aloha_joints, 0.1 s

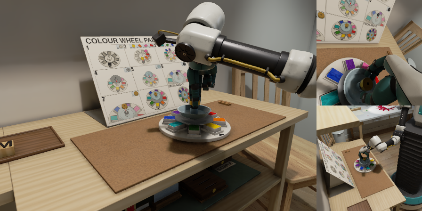R joints 22 -6 84 -41 -93 68, 494 -287 88, -1 0 -100, 28 -96 -1, 33, tips 14 22 124, 24 70 125, 6 70 125, -10 43 56, -22 41 51. Torso joints 386. Base. Camera 317 296 256, 43 -86 -29, -89 -45 -1
[0.378, -0.107, 1.471, -0.720, -1.624, 1.191, 0.35, 0.014, 0.022, 0.124, 0.024, 0.070, 0.125, 0.006, 0.070, 0.125, -0.010, 0.043, 0.056, -0.022, 0.041, 0.051, 0.386, 0.000, 0.000, 0.000]

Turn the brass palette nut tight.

[0.266, -0.051, 1.664, -0.509, -1.447, 0.764, 0.35, 0.014, 0.022, 0.124, 0.024, 0.071, 0.125, 0.006, 0.071, 0.125, -0.010, 0.041, 0.062, -0.021, 0.039, 0.057, 0.386, 0.000, 0.000, 0.000]
